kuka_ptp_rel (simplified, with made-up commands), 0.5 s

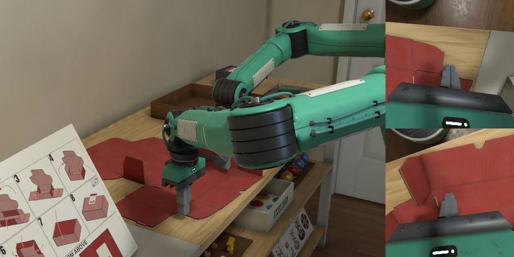R joints 85 8 -103 89 -95 77 -89, 538 71 29, 1 0 -100, 14 99 0, 0. L joints 87 63 -105 109 82 -73 38, 529 354 30, 0 0 -100, 15 99 0, 0. Torso joints 585. Base. Camera 19 1403 664, 40 -85 -35, -90 -43 2

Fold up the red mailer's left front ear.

R: PTP_REL {A1 -2.37, A2 -0.74, A3 -1.58, A4 -2.12, A5 -1.73, A6 -1.95, A7 -1.20}
L: PTP_REL {A1 -2.41, A2 -1.84, A3 -0.66, A4 -1.59, A5 -1.42, A6 1.85, A7 0.80}
L: GRIP(5.0)
SET_torso({t1 5.6})
